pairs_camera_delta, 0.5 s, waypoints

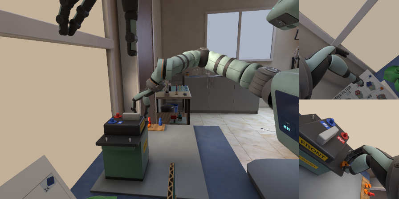R -32 62 725, 5 98 21, -97 -1 25, 14, tips 13 26 105, 20 53 105, 5 53 104. L -71 -88 261, -30 92 26, 94 33 -7, 81, tips 13 10 103, 18 -89 104, 3 -90 105. Base. Camera 413, -4 -98 -22

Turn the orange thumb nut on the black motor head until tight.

R: position x=-2 y=+2 z=+1 rotation rx=+3.4 ry=+63.9 rz=+13.8 grip=-1 index index_x=+0 index_y=-1 index_z=+0 middle middle_x=+0 middle_y=+0 middle_z=+3 | L: position x=-1 y=+0 z=+0 | base forward=+0 left=+0 turn_left=+0.0
